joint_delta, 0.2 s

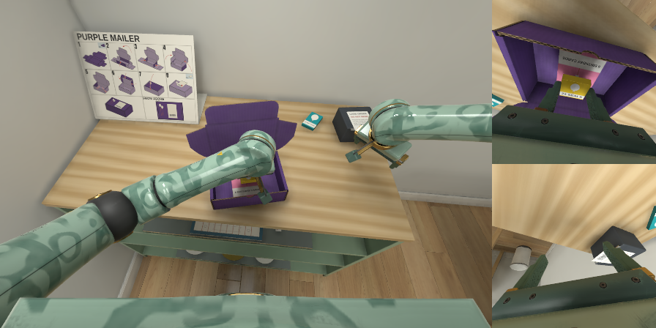R joints 97 52 -123 103 76 -82 140, 507 -376 914, 32 -38 -87, 77 64 1, 105. L joints 47 6 -67 93 61 -121 116, 458 -6 873, 36 5 -93, -14 99 0, 48. Torso joints 373. Base. Head 0 55. Camera 125 -1 1399, 57 0 -82, 0 -100 0

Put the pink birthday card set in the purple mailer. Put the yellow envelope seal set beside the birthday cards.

R505504496503496498507500 L490504481461451574463494 T499 B500500500
